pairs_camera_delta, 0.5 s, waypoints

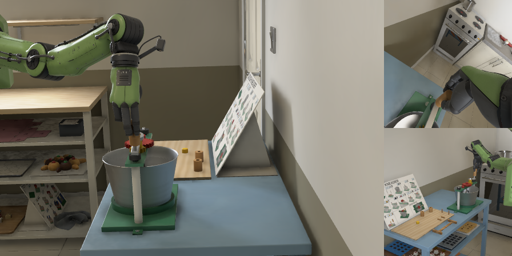R -135 -3 1307, 3 84 54, -2 54 -84, 18, tips 15 30 124, 24 62 125, 7 63 125, -10 43 56. Base. Camera 571, -3 -97 -24

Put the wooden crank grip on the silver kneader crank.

position x=-1 y=-2 z=+5 rotation rx=+0.1 ry=+1.1 rz=+0.5 grip=-15 thumb thumb_x=+2 thumb_y=+18 thumb_z=-5 index index_x=-1 index_y=-10 index_z=-3 middle middle_x=+0 middle_y=-8 middle_z=-3 ring ring_x=+0 ring_y=+0 ring_z=+0 | base forward=+0 left=+0 turn_left=+0.0
